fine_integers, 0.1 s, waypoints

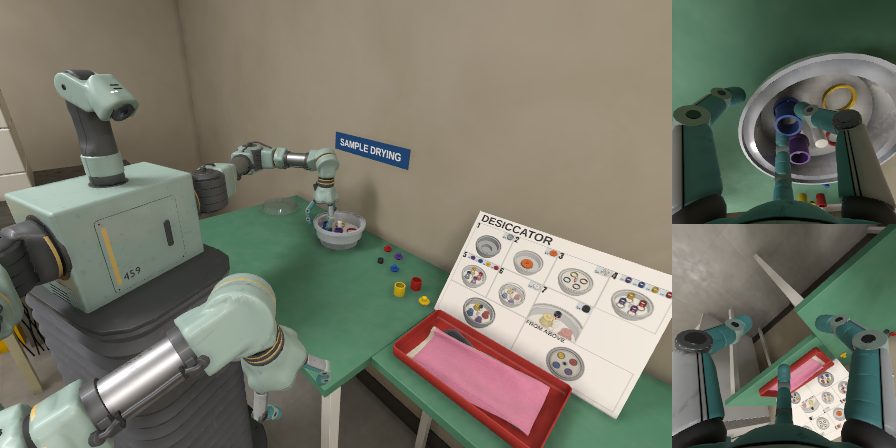R 489 -30 136, -1 39 -92, 0 92 39, 80, tips 0 -48 147, 41 24 147, -42 24 147. L 159 640 74, 0 -1 -100, 9 100 -1, 54, tips 0 22 146, 49 -28 147, -22 -15 150. Base. Camera 725 -332 616, -42 79 -44, 87 48 3
48904,-2980,13566,96,-30724,-6286,8023,0,-4833,14676,4150,2388,14660,-4165,2413,14683,15890,63998,7355,1437,31339,-155,5366,0,2203,14639,4874,-2761,14669,-2184,-1491,14978,0,0,0

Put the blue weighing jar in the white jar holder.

48933,-2967,13553,96,-30717,-6296,8107,0,-4852,14665,4192,2436,14654,-4192,2440,14685,15898,63994,7198,1435,31359,-71,3957,0,1798,14497,4800,-2750,14687,-1812,-1025,14829,-18,7,-9
